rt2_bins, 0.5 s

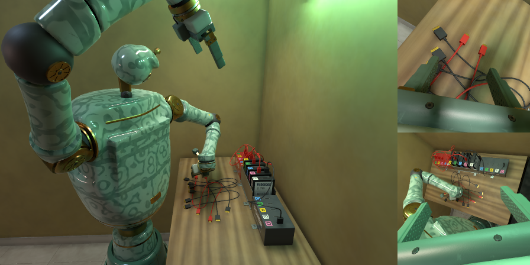R 367 21 691, 11 62 -78, 80 -52 -29, 110. L 142 374 89, -45 53 -72, 68 72 10, 76. Base. Camera 645 -542 700, -46 82 -34, 88 48 -2

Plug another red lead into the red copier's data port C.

0 128 128 128 128 128 128 0 96 146 118 145 166 75 78 128 128 128
